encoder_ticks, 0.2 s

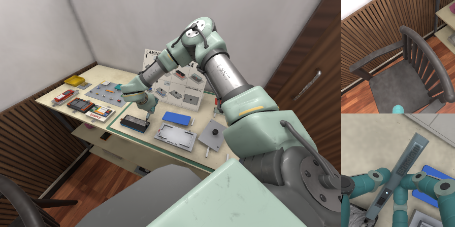R joints 108 23 -132 103 -135 88 24, 570 -240 94, 36 -43 -83, -82 -57 -5, 9, tips 0 -19 146, 6 7 143, -6 7 143. L joints 119 2 81 142 56 138 101, 353 489 335, 79 20 -58, 35 -92 16, 142, tips 0 82 147, 71 -41 147, -71 -41 147. Torso joints 382. Base. Head -33 47. Camera 93 -44 577, 57 -38 -73, -55 -83 0
3276,2311,543,3218,509,3053,2318,9,0,-19,146,6,7,143,-6,7,143,3403,2067,2972,3669,2684,3613,3195,142,0,82,147,71,-41,147,-71,-41,147,382,0,0,2048,1667,2580

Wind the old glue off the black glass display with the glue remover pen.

3272,2303,546,3201,514,3051,2311,0,0,-5,140,-1,-1,138,2,-1,138,3403,2067,2972,3669,2684,3613,3195,142,0,82,147,71,-41,147,-71,-41,147,382,0,0,2048,1667,2580
